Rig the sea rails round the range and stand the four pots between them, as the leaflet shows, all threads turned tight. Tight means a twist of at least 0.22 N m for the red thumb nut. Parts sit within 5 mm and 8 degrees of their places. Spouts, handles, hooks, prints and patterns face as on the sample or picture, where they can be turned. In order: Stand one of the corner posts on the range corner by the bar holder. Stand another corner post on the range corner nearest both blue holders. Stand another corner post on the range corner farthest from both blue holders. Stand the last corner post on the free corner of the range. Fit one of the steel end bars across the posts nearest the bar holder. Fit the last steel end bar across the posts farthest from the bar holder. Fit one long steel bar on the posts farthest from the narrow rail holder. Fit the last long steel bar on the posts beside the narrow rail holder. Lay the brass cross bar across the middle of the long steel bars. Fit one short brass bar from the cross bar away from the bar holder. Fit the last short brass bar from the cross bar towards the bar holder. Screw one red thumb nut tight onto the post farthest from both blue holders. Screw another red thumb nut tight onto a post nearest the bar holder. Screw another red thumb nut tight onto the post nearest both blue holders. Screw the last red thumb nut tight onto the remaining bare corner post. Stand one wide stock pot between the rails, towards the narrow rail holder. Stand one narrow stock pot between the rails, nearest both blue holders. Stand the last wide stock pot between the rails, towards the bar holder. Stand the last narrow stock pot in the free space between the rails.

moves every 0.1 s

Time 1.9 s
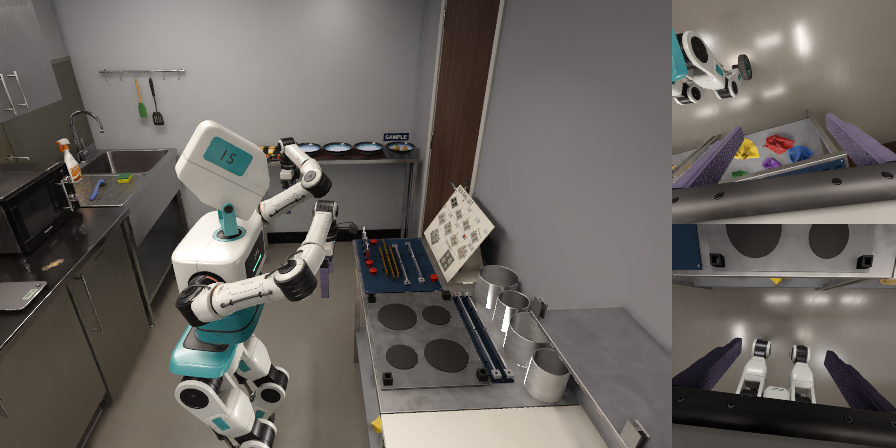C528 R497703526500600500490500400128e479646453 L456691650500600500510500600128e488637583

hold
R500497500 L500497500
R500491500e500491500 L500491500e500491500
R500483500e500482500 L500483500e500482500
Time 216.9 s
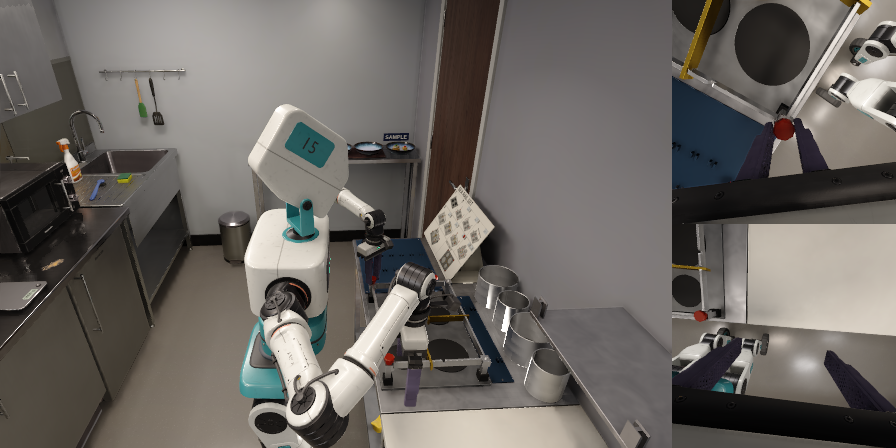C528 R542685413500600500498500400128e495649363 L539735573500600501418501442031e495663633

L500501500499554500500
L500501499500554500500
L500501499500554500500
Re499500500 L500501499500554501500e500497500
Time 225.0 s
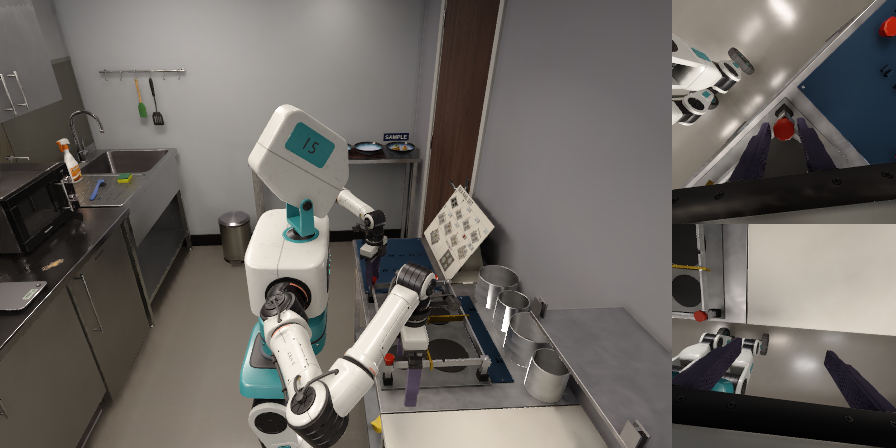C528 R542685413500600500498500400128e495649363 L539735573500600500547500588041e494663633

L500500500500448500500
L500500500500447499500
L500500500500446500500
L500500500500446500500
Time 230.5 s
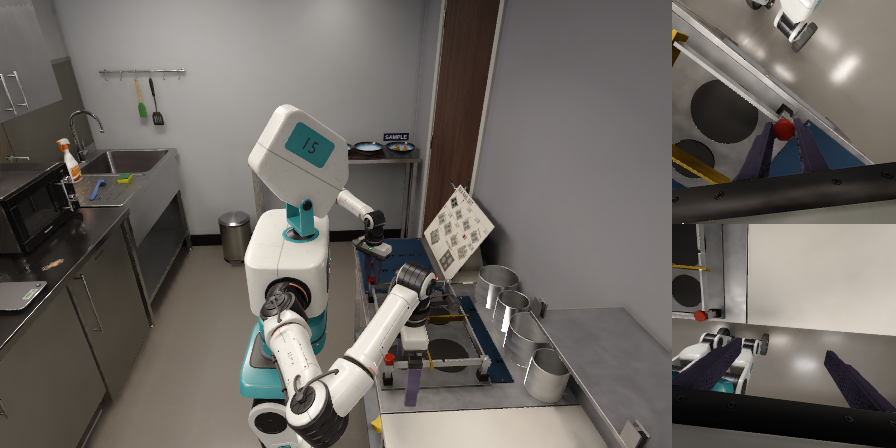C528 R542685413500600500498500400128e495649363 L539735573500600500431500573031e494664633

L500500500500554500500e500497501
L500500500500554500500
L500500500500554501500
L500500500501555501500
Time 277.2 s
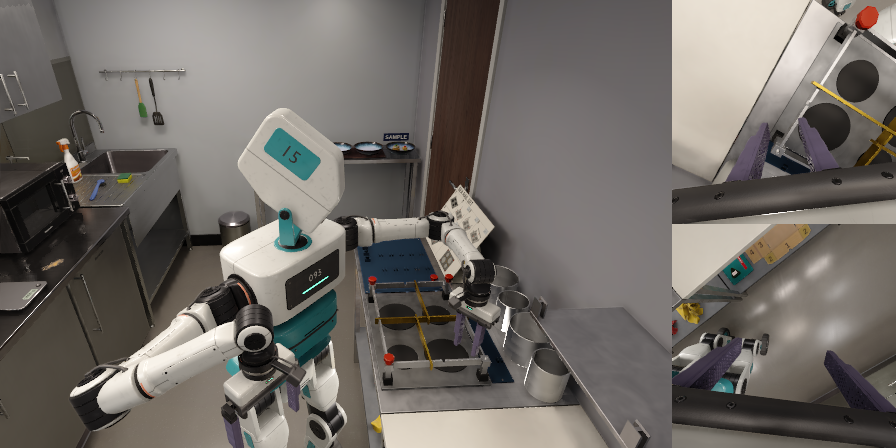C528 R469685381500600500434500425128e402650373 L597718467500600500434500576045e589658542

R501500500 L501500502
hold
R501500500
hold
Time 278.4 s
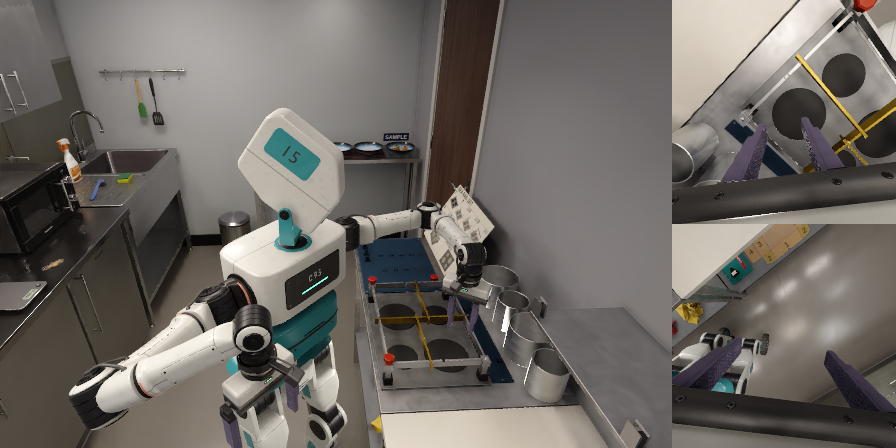C528 R469685381500600500434500425128e401650373 L599719491501600499414501551052e584659563

L504502547501482501500
L504502547501482500500
L504501547501483500500
L504501548500483500500
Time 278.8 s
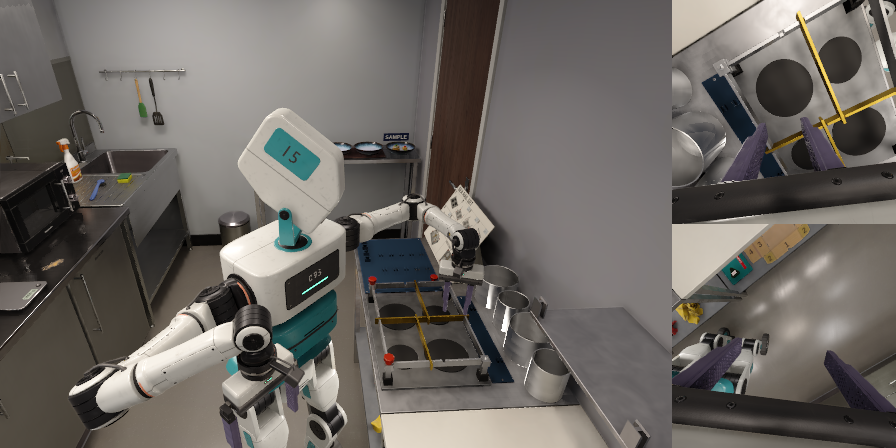C528 R469685381500600500433500425128e401650373 L600720513501600500403501525052e574660580

L504502548500482500500
L504502547501482501500
L504502547501482501500
L504502547500482500500
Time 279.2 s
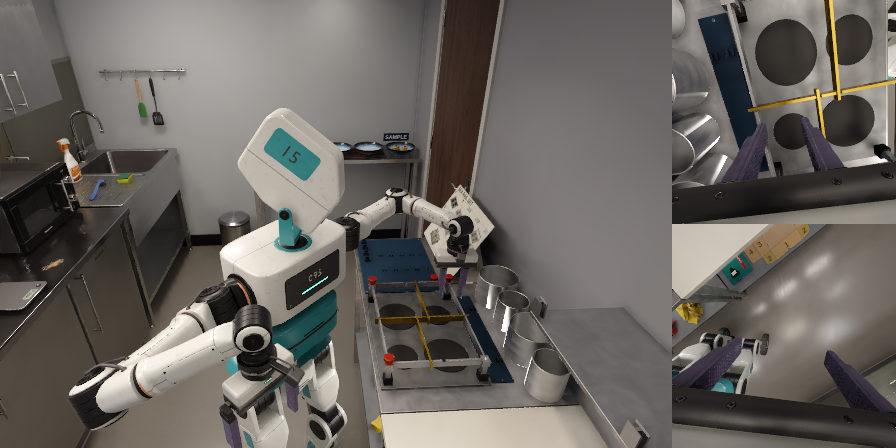C528 R469685381500600500433500425128e401650373 L602721534500600500400500497052e561660594

L504501547500482500500e471502522
L505501547501482500500e473503519
L505502547501483500500e474502517
L504502547501483500500e474500515
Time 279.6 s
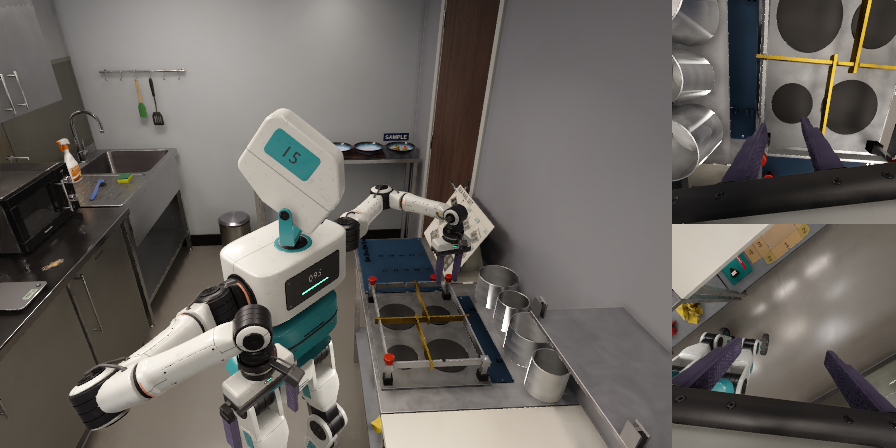C528 R469685381500600500434500425128e401650373 L604721555500600500405500470052e548660603

L504502547501482500500e476501512
L504502547500482500500e478501510
L504501547500482500500e481500508
L505501548501482500500e484500506
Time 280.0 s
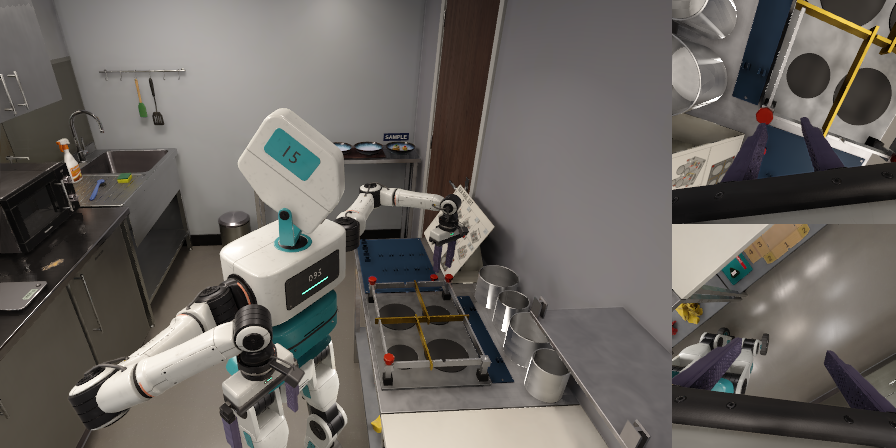C528 R469685381500600500434500425128e401650373 L605722574500600499415499448052e538661607

L505502548501482500500e487500505
L504502547501483500500e489500504
L504502546501483500500e492499503
L503505542501483499500e494499503
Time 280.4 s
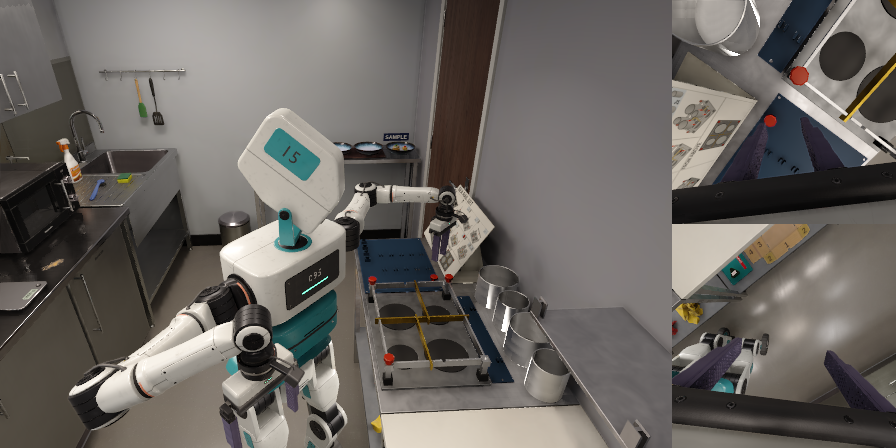C528 R469685381500600500434500425128e401650373 L607723597500600500435500424052e533661609

L503509536501485499500e497500502
L502516525501490500500e499502501
Re501500500 L502524514e500504500
L501529506e501504499
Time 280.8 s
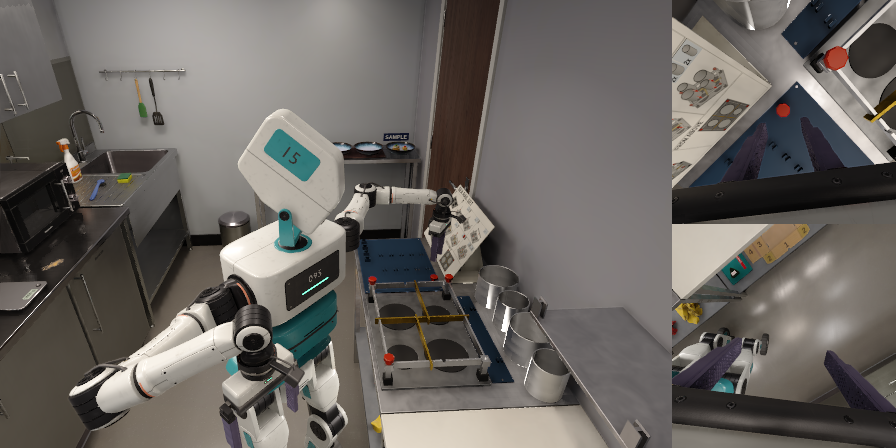C528 R469685381500600500433500425128e401650373 L608732607500600500445500417052e533661609

L500531501e500503500
L500532499e501505499
L500530499
L501524500
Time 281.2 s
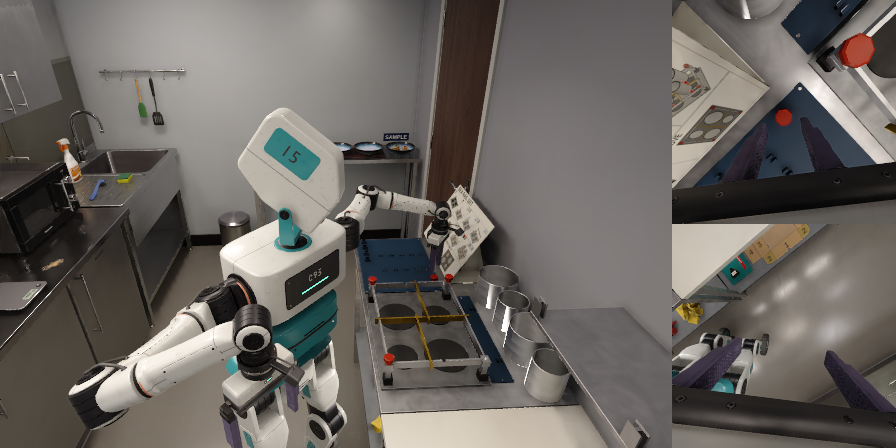C528 R469685381500600500434500425128e401649373 L607745607500600501444500417052e534663609

L500518500
L500509500
hold
hold
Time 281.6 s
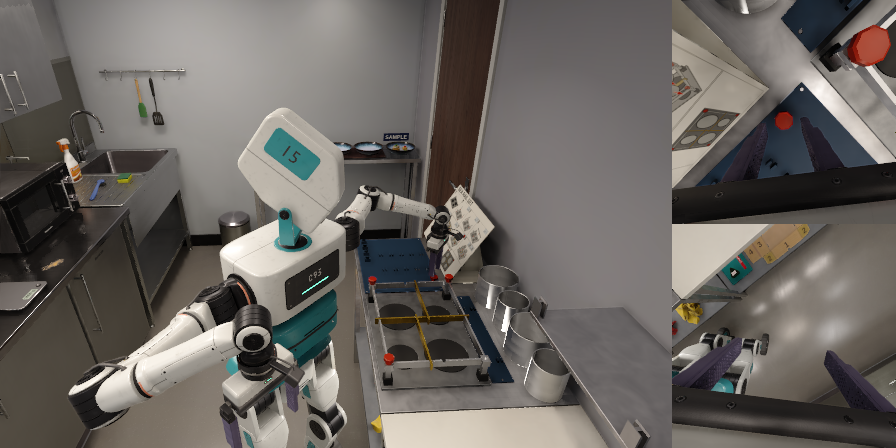C528 R469685381500600500434500425128e401650373 L608749607500600501444500417052e535664608

L501505499499499500500
L502510499
L502513499
L500515499
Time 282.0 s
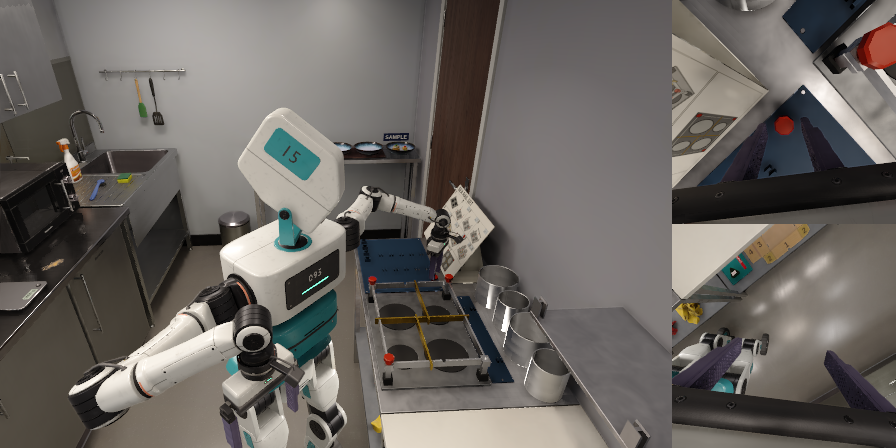C528 R469685381500600500434500425128e401650373 L608754606500600500445500417052e536664608

L500514500
L500511500e502505499
hold
hold
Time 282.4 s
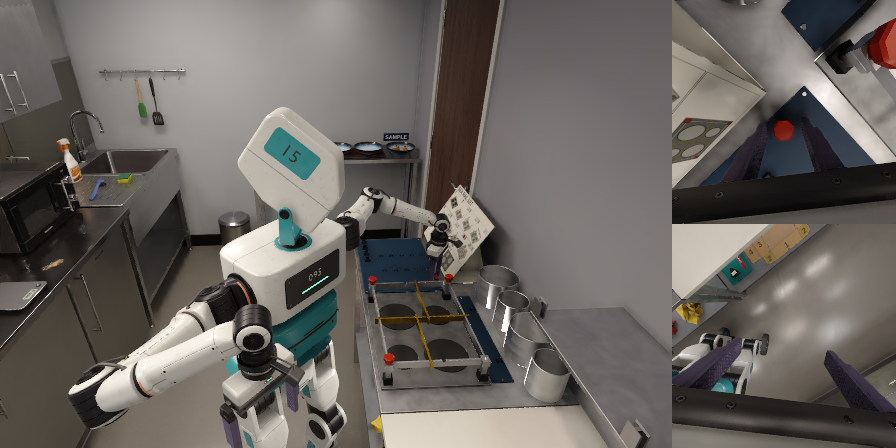C528 R469685381500600500434500425128e401649373 L608757606500600500445500417052e537665607

L500500501
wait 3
L500500500500500500460
L500500500500500500460
L500500500500500500460
L500500500500500500460
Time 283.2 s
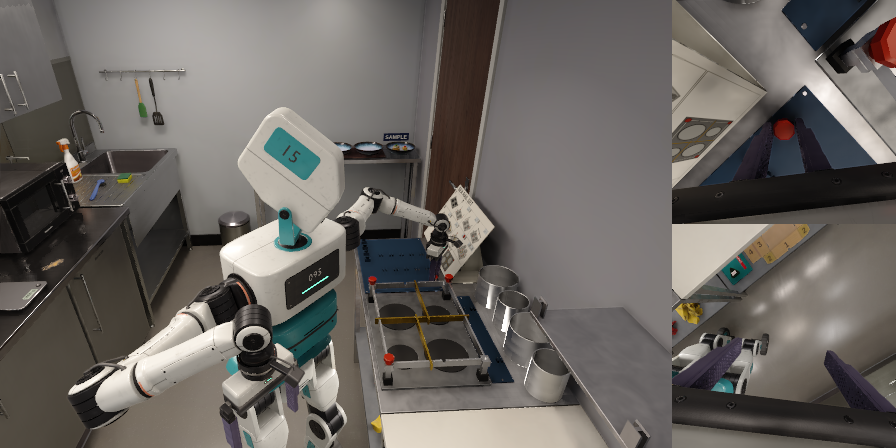C528 R469685381500600500434500425128e401649373 L608757607500600500445500417032e537665607

L500500500500500500490
L500500500500500500490
L500495500500500500490
L500488500
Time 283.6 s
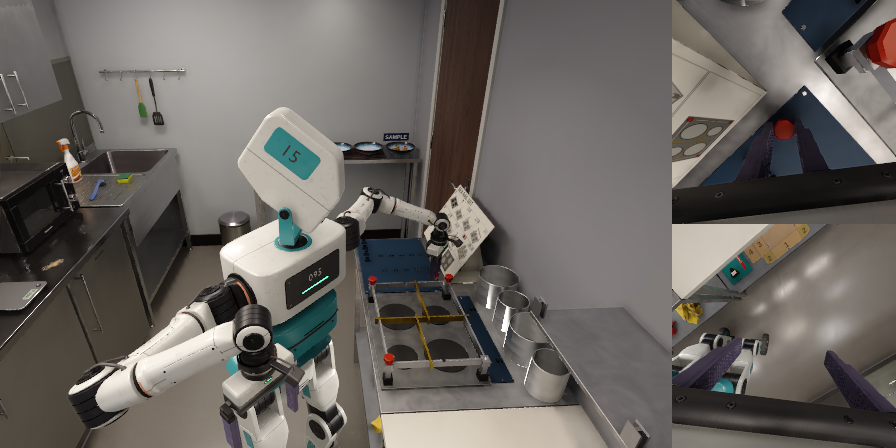C528 R469685381500600500434500425128e401649373 L608756607500600500445500417031e537665607

L500479500500497500500
L500470500500493500500
L500463499500490500500e492496503
L499459499500488501500e493496502
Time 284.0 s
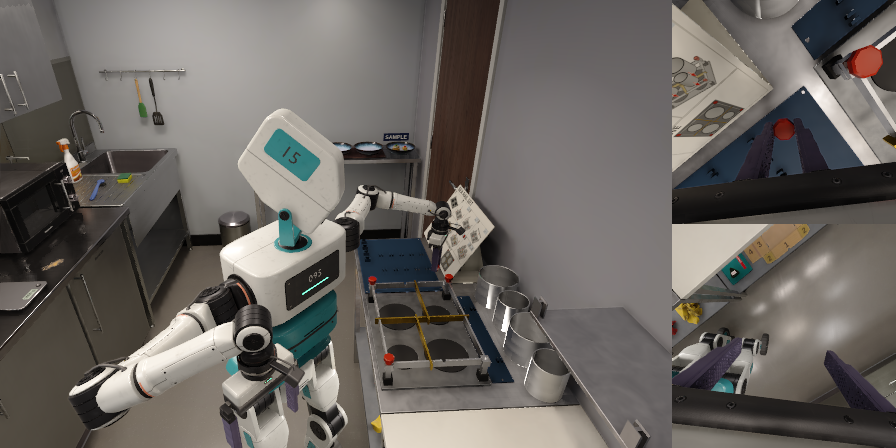C528 R469686381500600500434500425128e401650373 L608742606501600500455500411031e534663609

L500457498500486501500e497495501
L501457494500485500500e500493501
L501467483500484500500e504497499
L502481465500483501500
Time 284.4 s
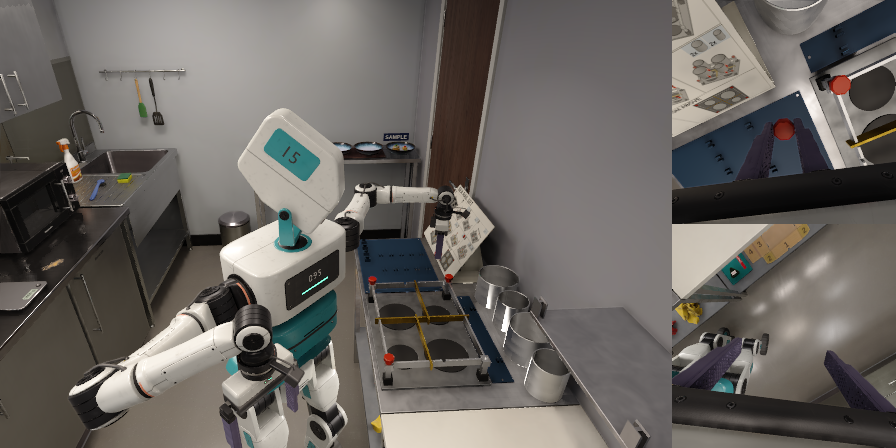C528 R469685381500600500434500425128e401650373 L608725601501600500478500402031e533661609

L504492452500483501500
L504498447500483500500
L503500446499483500500
L503500446499482500500
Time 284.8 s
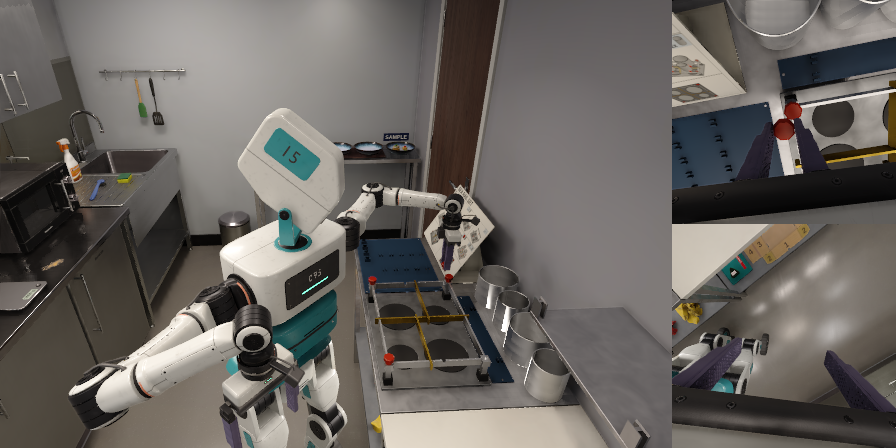C528 R469685381500600500434500425128e401650373 L610724577500600500504500400031e540660607

L504500446499482500500e524502490
L504500446499483500500e527502488
L503500446500483500500e529501484
L503500446500483500500
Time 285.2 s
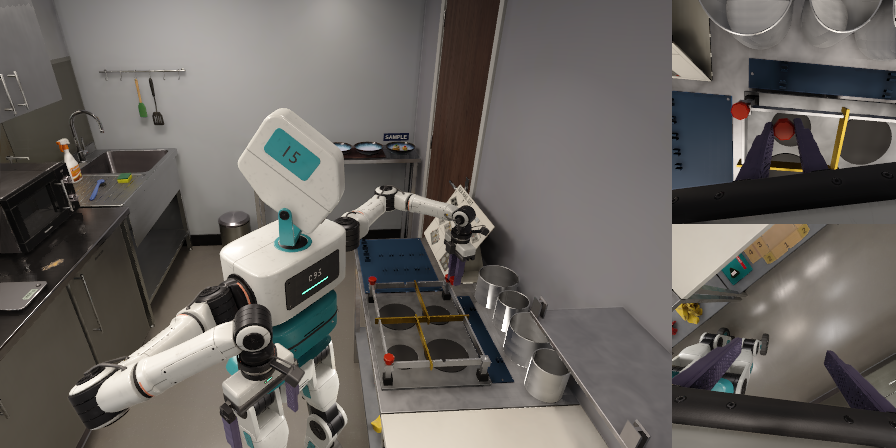C528 R469685381500600500434500425128e401650373 L612724556500600501527501404031e552660601

L503501446499483500500
L504500446499483500500
L504500446499483500500
L504500446500482500500
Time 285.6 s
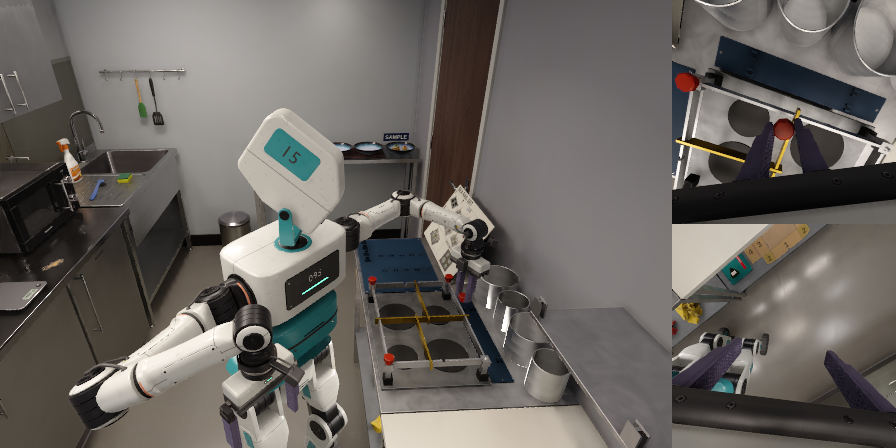C528 R469685381500600500434500425128e401650373 L614724532500600500551500414031e566660590

L503500446500482500500
L503500446499483500500e528499464
L504500446499483499500e525497462
Re499498501 L504500446500483499500e523497459
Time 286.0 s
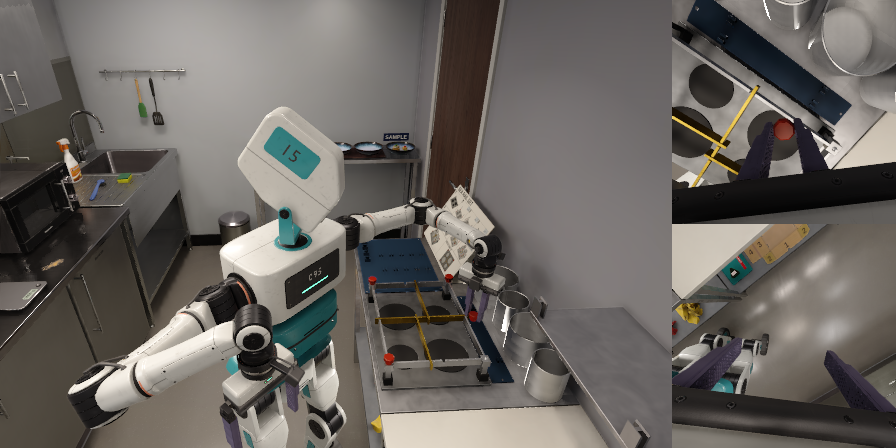C528 R469685381500600500434500425128e401649373 L616724505500600500574500433031e579660573

L504500446500483500500
L504499446499483500500
L503504451499483499500
L503511459500484499500
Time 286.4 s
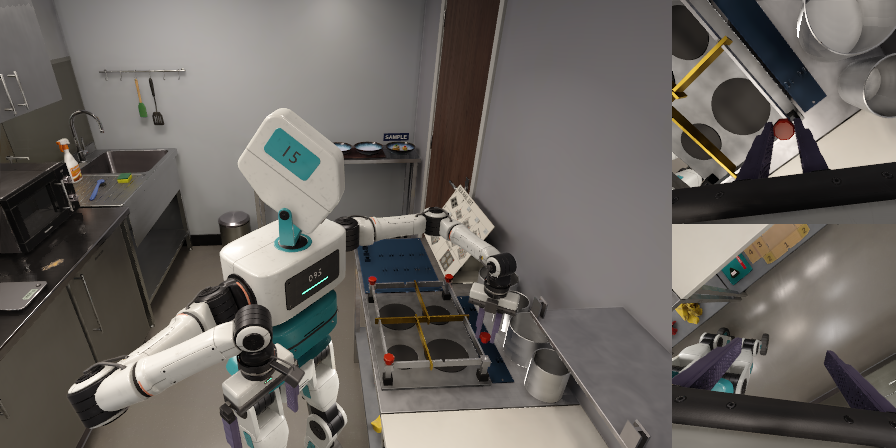C528 R469685381500600500434500425128e401649374 L617726482500600500589500454031e587660553

L502515472499487500500
L501516487499491500500
L500512497499495499500
L500505500500498499500
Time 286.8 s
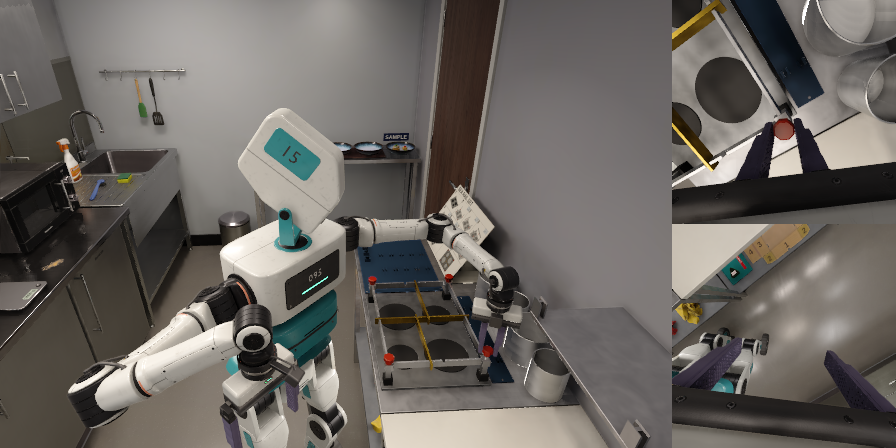C528 R469685381500600500434500425128e401649374 L618731477500600500594500465031e588662546

hold
hold
L500500500
L500501500
L500502499500500501500
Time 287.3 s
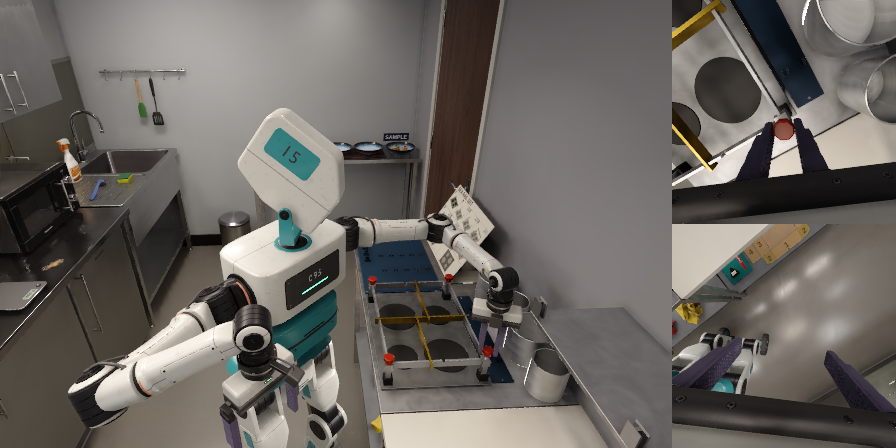C528 R469685381500600500434500425128e401649374 L618731477500600500594500466031e588662546

L500504499
L500505500
L500505501
L500506501
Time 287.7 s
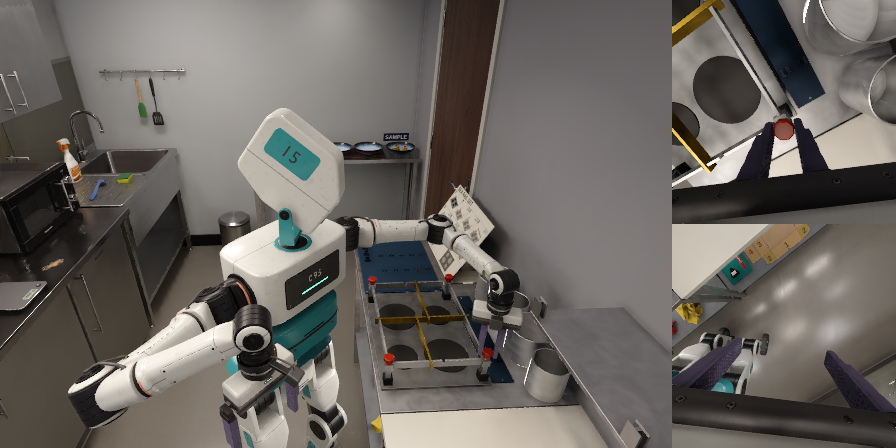C528 R469685381500600500434500425128e401649374 L618733476500600500594500466031e588663545

L500505500
L500502500
hold
hold
L500501500499523500500
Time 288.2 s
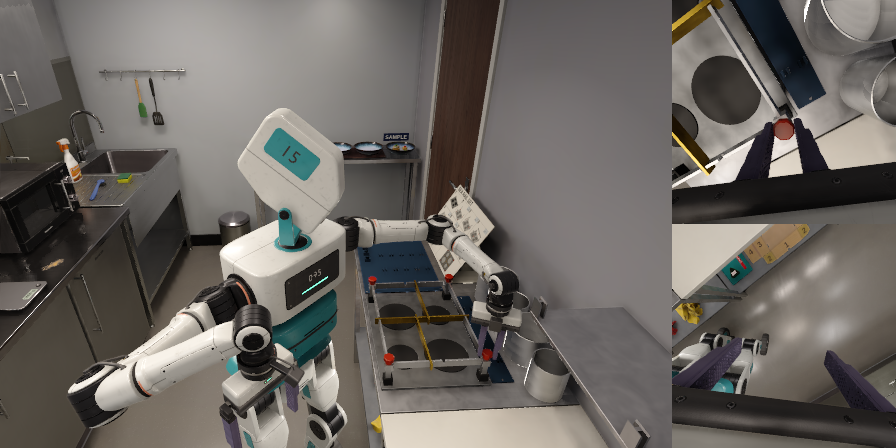C528 R469685381500600500434500425128e401649374 L618734476500600500594500466031e588664545

L500501500499546500500
L500501500500553500500
L500501499500553500500e500496500
L500501500500554500500
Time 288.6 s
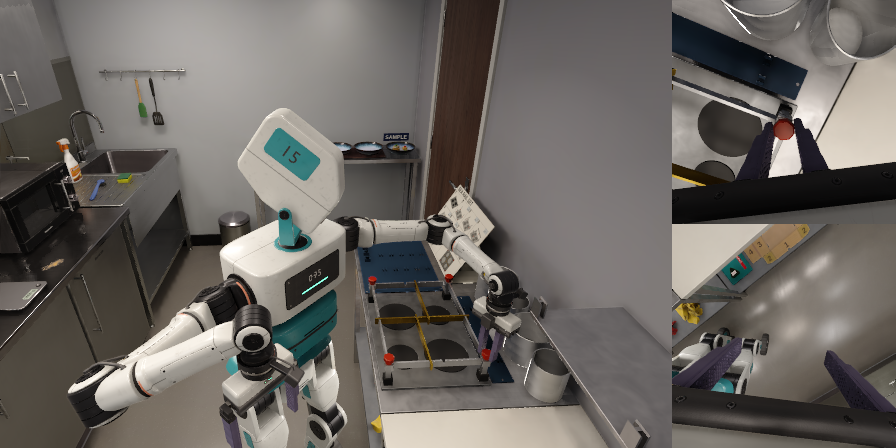C528 R469685381500600500434500425128e401649374 L618735476500600500545500411031e588663545

L500501500500554500500
L501501500500554500500
L501501500499554500500
L500501500499553500500
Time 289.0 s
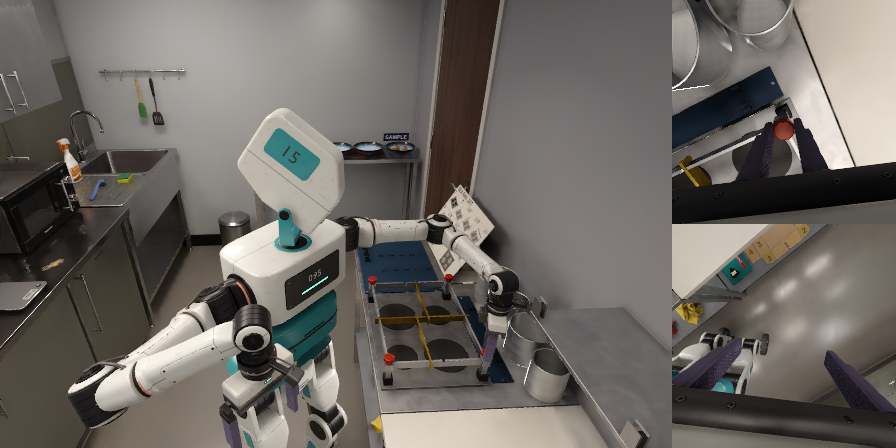C528 R469685381500600500434500425128e401649374 L618735476500600500464499407031e588663546

L500501500500553500500
L500501499500554500500
L500501500500554500500
L500501500499554500500e500498501
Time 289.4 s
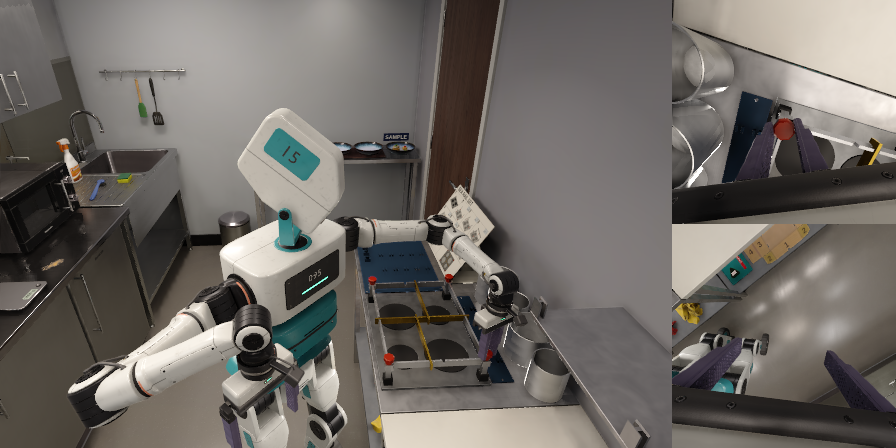C528 R469685381500600500434500425128e401649374 L618735476500600500407500463031e588664545

Re501503499 L500501500499554500500
L500501500500553500500
L501501499500553500500
L501501500499554500500
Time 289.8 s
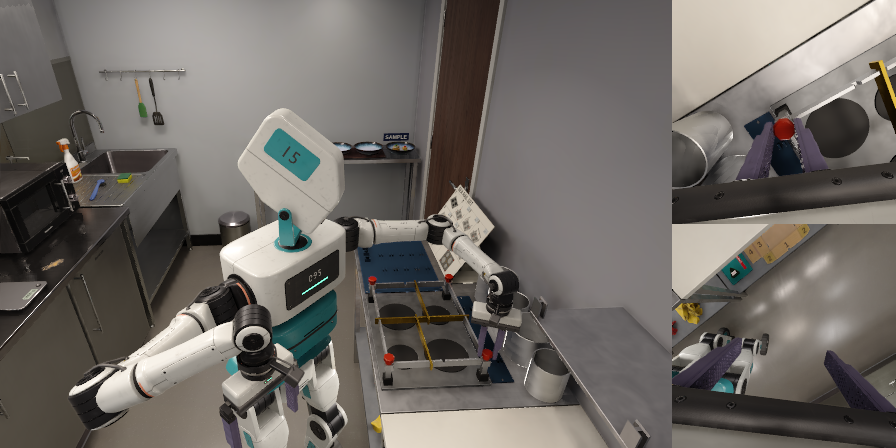C528 R469685381500600500434500425128e401650373 L618735476499600500409499542031e588663545

L500501500499554500500e500498501
L500501499500554500500
L500501499500554500500
L500501500499553500500
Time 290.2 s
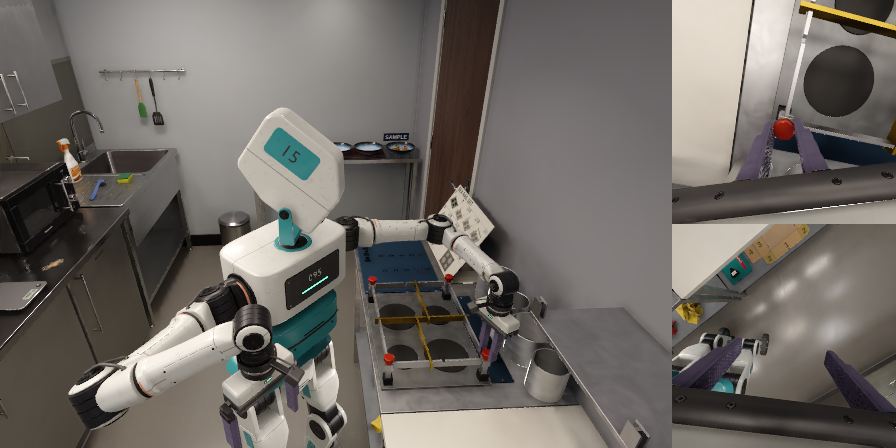C528 R469685381500600500434500425128e401649373 L618735476499600500470500595031e588663545

L500501500499553500500
L500501500500554500500
L500501500500554500500
L500501500499554500500e501497499
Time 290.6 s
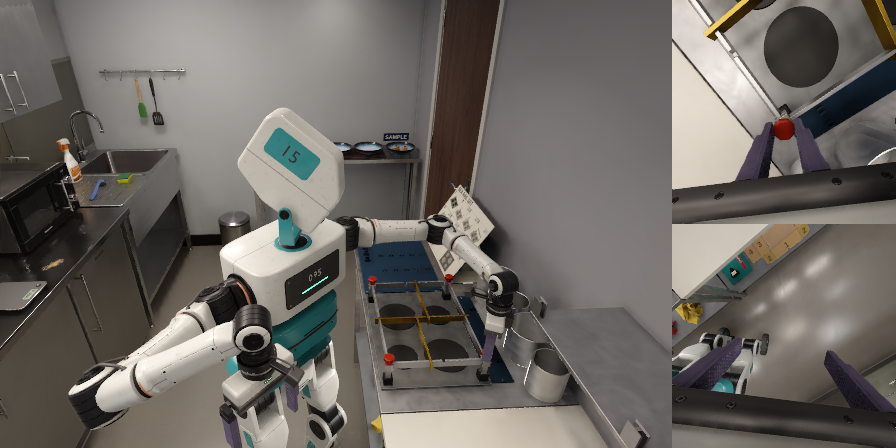C528 R469685381500600500434500425128e401650373 L618735476500600500550500587031e588663545

L500501500500550500510
L500501500500529500500
L500501500500503500500
L501500500500476500500
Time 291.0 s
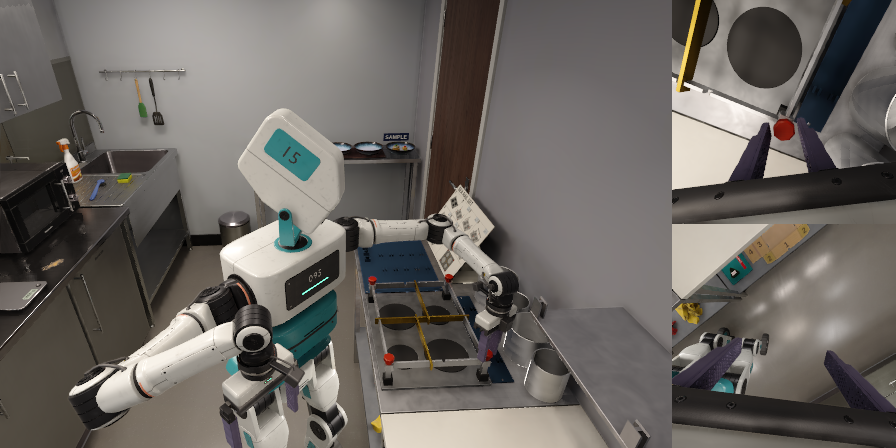C528 R469685381500600500433500425128e401650373 L618735476500600500582500558041e588663545

L501500500500456500500
L500500500500448500500
L500500500500446500500
L500500500500446500500
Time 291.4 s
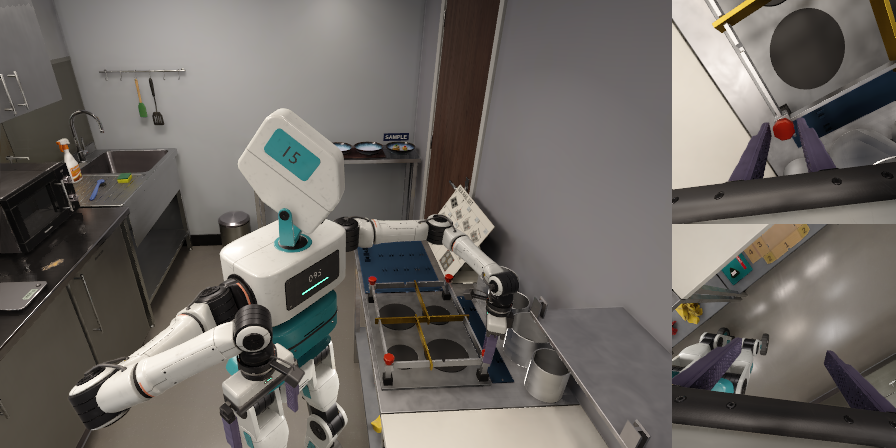C528 R469685381500600500434500425128e401650373 L618735476500600500521500598041e588663545

L500500500500447500500
L500500500500447500500e500498500
L500500500500446500500
L500500499500446500500
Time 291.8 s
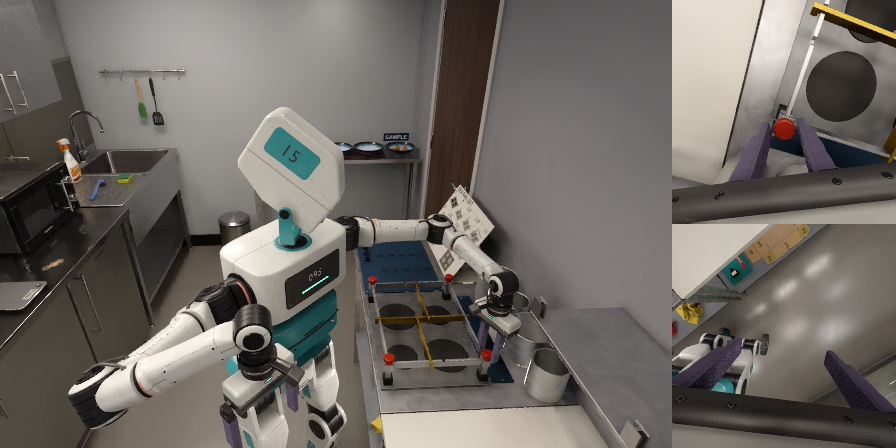C528 R469685381500600500434500425128e401649373 L618735476500600500452500588041e588663545

L500501500500447500500
L500500500500447500500
L500499500500447500500e500497501
L500500500500446500500
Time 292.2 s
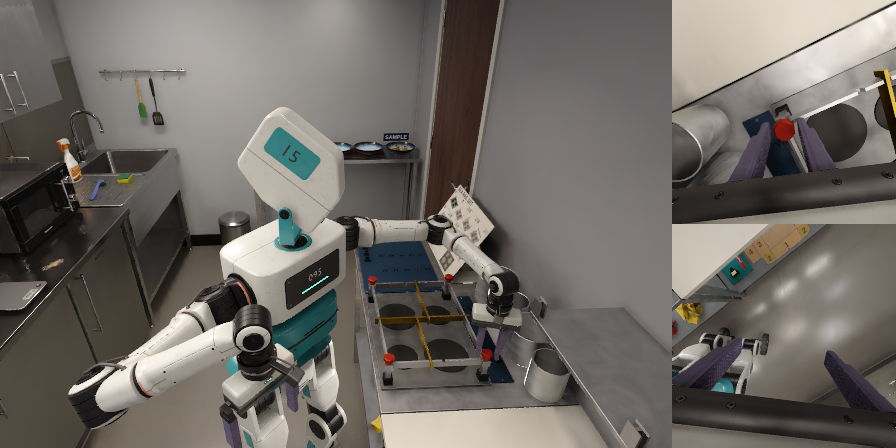C528 R469685381500600500434500425128e401649373 L618735476500600500401500514041e588663545

L500500500500446500500
L500500500500447500500
L500500500500447500500
L500500500500446500500
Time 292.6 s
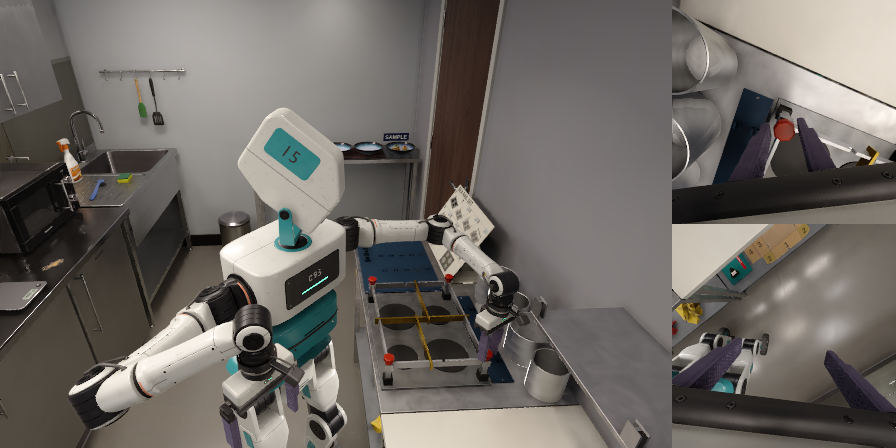C528 R469685381500600500434500425128e401650373 L618735476499600500422499437041e588664545

L500500500500446500500
L500500500500447500500e500497501
L500500500500447500500
L500499500500447500500
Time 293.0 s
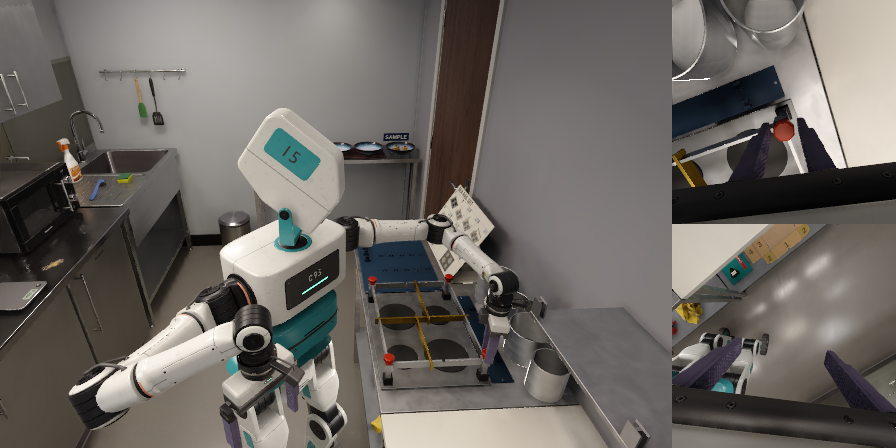C528 R469685381500600500434500425128e401650373 L618735476500600499494499400041e588663546

L500500500501447500500
L500501500501446501500
L500501500500446500500
L500500500500447500500
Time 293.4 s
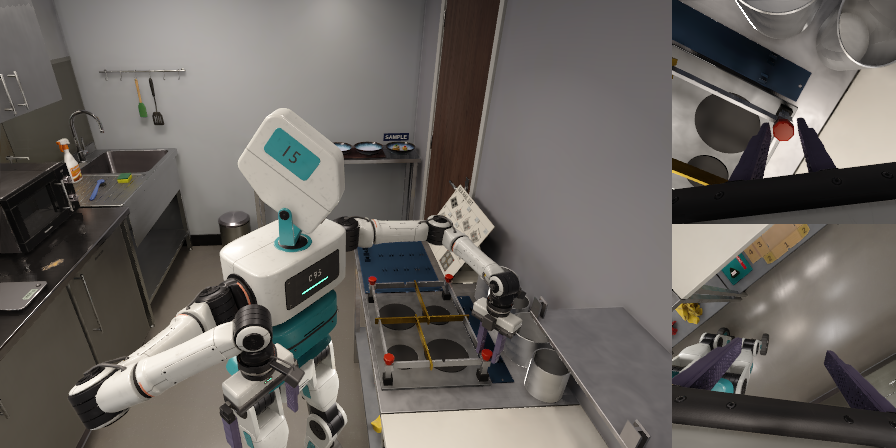C528 R469685381500600500434500425128e401650373 L618735476500600500569500428041e588664545

L500499500500447500500e500496501
L500500500500447500500
L500500500500450500460
L500500500500467501500
